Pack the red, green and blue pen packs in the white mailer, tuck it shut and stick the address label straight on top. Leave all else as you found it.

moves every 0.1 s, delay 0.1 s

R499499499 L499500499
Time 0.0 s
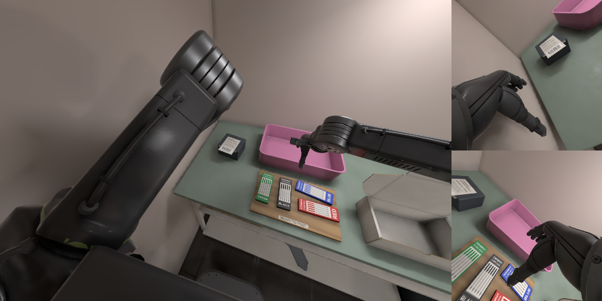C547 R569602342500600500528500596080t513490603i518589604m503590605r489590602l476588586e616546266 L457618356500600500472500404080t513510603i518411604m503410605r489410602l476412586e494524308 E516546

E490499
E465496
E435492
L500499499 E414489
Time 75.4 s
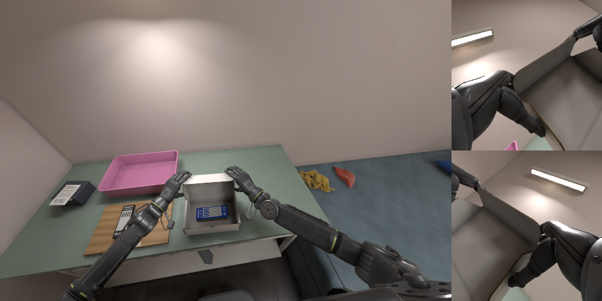C543 R509640351444560558458420542080t512490602i519587605m503589605r489590603l476588586e599611272 L460640345542560568468580450080t512510603i518412605m503410605r490410602l476412586e406617237 E491543

R504508484504481506500t504506501i499502499 L500508484506519495500
R503509483505479507500t503504501 L501510484506520494500
R501509485504477504500 L502511486504521497500t504499500i500499500
R499510488502476500500t502500500 L504512489502522501500i499499500
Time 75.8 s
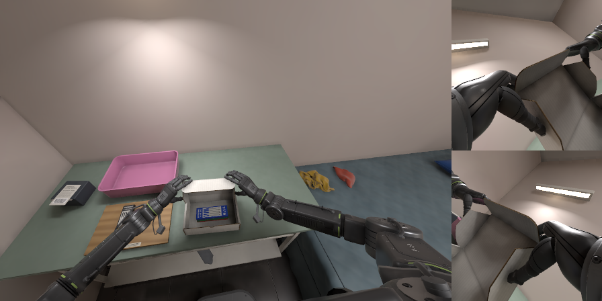C543 R509642346428553546455415528080t514493603i517590604m503589605r489590603l476588586e602601283 L460642340561552560462585464080t513509604i519410604m503410605r490410602l476412586e402614241 E491543

R497511490500477495500 L505512491500522506500t504500500
R495512491500478491500 L507513493499521509500
R494514491502481487500t501501500i501497501 L508515493499518513500i499505502
R493517491503484484500t500501500i501495502 L510517493499515517500t501499500i499507503
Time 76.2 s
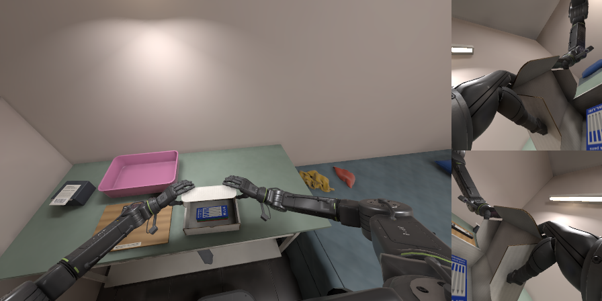C543 R508647342424559527442420513080t516492603i517592603m503589605r489590603l476588586e600595292 L463646336569558543447581475080t516511603i518405602m503410605r490410602l476412586e400609250 E491543

R491520491504487482500t498501500i501495502 L511521493500513520500t499498500i500509503
R491521491505489481500i500496501 L511523494501511520500i500509504
R493523492505490483500t497501500 L509525494501510518500t498496501
R495523492504492486500i500501500 L507524494500508515500t497496501
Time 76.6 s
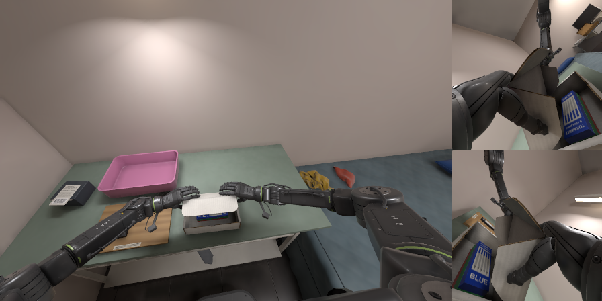C543 R506655338435574520425434500080t514492603i518586605m503589605r489590603l476588586e597591297 L465655333559573534427566484080t516510603i517413605m503410605r490410602l476412586e399605255 E491543

R498522494503494491500i500502500 L503522494501506509500t497496501i501502501
R502517496i500502500 L500519495t497495501i501502501
R509503501t498501500 L499512496t498495501i501502501
R514488505501501500500 L499506498i501502501
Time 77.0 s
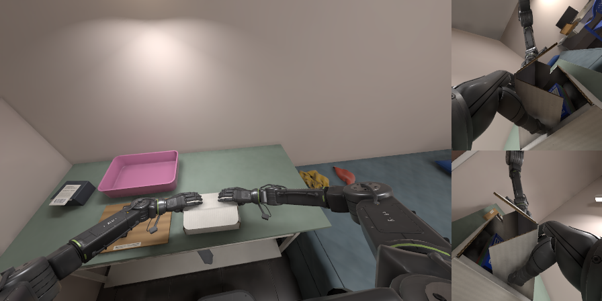C543 R507661337440578519420440495080t513492603i518589604m503589605r489590603l476588586e595591298 L466661332555577532421561488080t513507603i517412605m503410605r490410602l476412586e400605257 E491543

R514474499501507500500 Lt499497501
R510467489501514500500t500498501 L501502500t500498500i501502501
R506463480501520499500t501497501 L501502500501501500500t500500499
R503463476501521499500t501497500 Lt500501499
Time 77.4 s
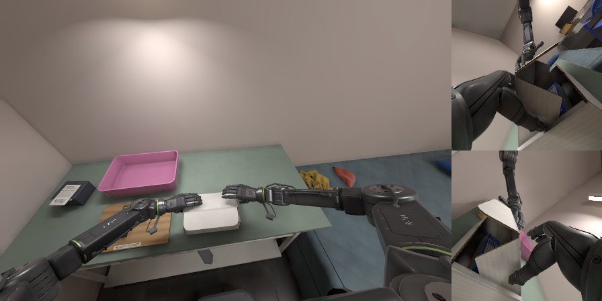C543 R511651335444578528420441505080t512491603i518588604m503589605r489590603l476588586e605588291 L465662332554578532421560488080t513505604i517410604m503410605r490410602l476412586e400605257 E491543

R501465474501520499500
R500467475501519499500
R497470476501519498500
R494474479501521498500
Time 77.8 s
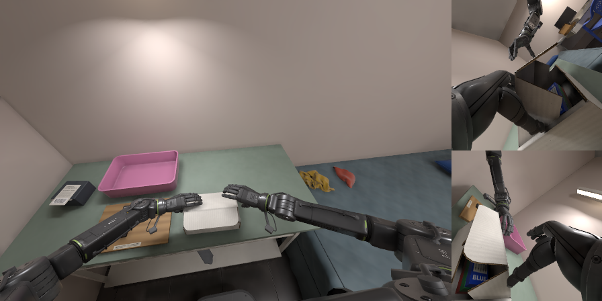C543 R510639327454579540422442523080t513489603i518588604m503589605r489590603l476588586e612600269 L465662332554578532421560489080t513506603i517410604m503410605r490410602l476412586e400605258 E491543

R485483483502523498500 Li502504501
R474493488502524498500
R463501492502524498500
R455504493501524498500
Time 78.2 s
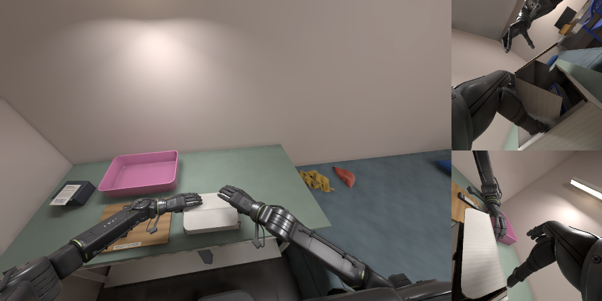C543 R503635323468579552429444542080t513489603i518588604m503589605r489590603l476588586e593622247 L465662332554578532421560489080t513506603i518410604m503410605r490410602l476412586e400605258 E491543

R451506493501524498500e396535446 Lt501500500
R450507492501524498500e400519453
R453506493501521499500e413507463
R458504493501518499500e428499473
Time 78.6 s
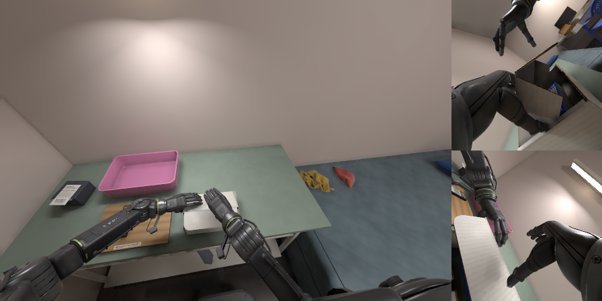C543 R488638321486580559442445560080t513489603i518588604m503589605r489590603l476588586e560631230 L465662332554578532421560489080t513506603i518410604m503410605r490410602l476412586e401605258 E491543

R470502495501512499500e451496483 Li501505501
Re474497492 Li501506502
Li501508502
Lt500501500i501509503
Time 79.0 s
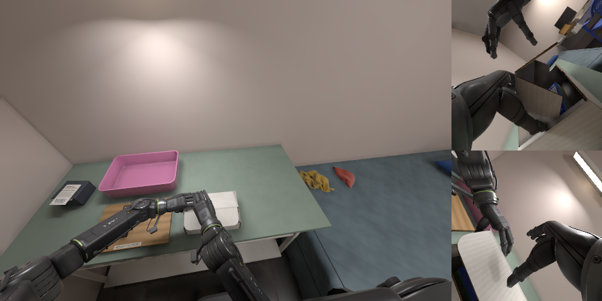C543 R480638320493579561448445566080t513489603i518588604m503589605r489590603l476588586e548630226 L466662332554578532421560489080t513506603i518411604m503410605r490410602l476412586e401605258 E491543

Li501510503
Li501511503
Li501511503
Li500511502
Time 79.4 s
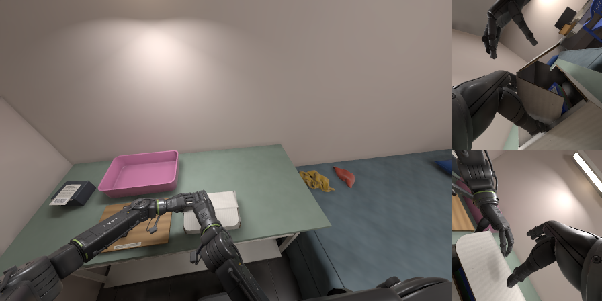C543 R480638320493579561448445566080t513489603i518588604m503589605r489590603l476588586e548630226 L465662332555578532421560489080t513506603i518414605m503410605r490410602l476412586e401605258 E491543

R501499500 Li500511502
hold
hold
hold
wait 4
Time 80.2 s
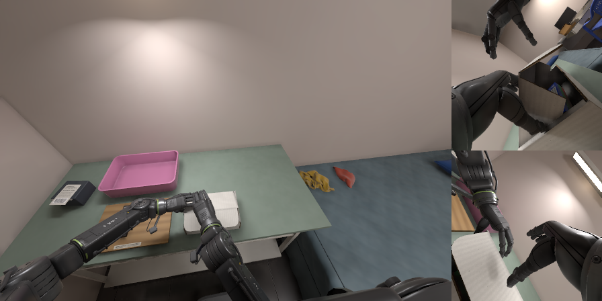C543 R480638320493579561448445566080t513489603i518588604m503589605r489590603l476588586e548630226 L465662332555577532421560489080t513506603i517417606m503410605r490410602l476412586e401605258 E491543

hold
hold
Lt501500500
hold
hold
hold
hold
Li500508502
hold
hold
hold
Li500507501
hold
Li500506501
hold
hold
hold
hold
Li501506501
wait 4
Li501507501
R503507499503502501500e504499497
R504521499507503503500e506498492
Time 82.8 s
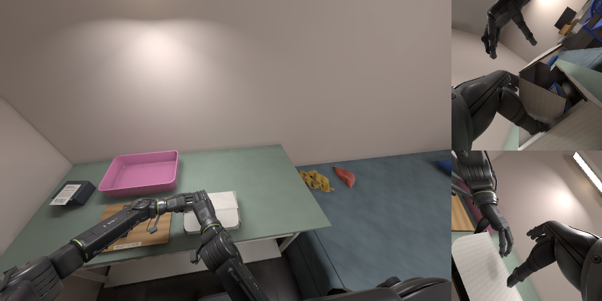C543 R480639320493579561449444565080t513489603i518588604m503589605r489590603l476588586e548630226 L465662332555578532421560489079t513506603i518417606m503410605r490410602l476412586e401605258 E491543

R504526498509503503500e507498491 L498499503499499500500
R502520497e507499496 L492495510498498501500
R500509499501499500500e511503509 L488495519495496504500i500507502
R498505501495496497500e518506525 L489500525492493508500t499503501i500504501
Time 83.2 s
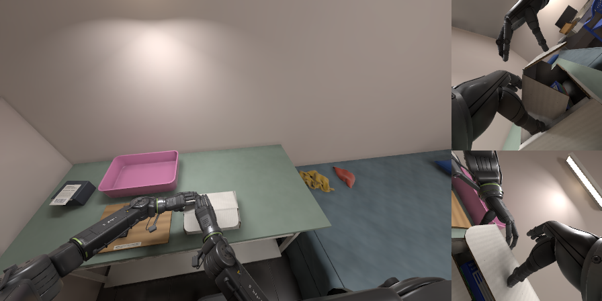C543 R481646320493574567452438562080t512489603i518588604m503589605r489590603l476588586e551630225 L463661335553579531420559486077t514506603i518423607m503410605r490410602l476412586e401604260 E491543

R498505502491494494500e520507535 L493507527489491510500t499504501i500491499
R498507503488493493500e518506538 L495510528487489512500t499503500i500488497
R498507503487492493500 L495511528486489512500i500489497
R497508503486491493500t501500500 L495512528486489513500
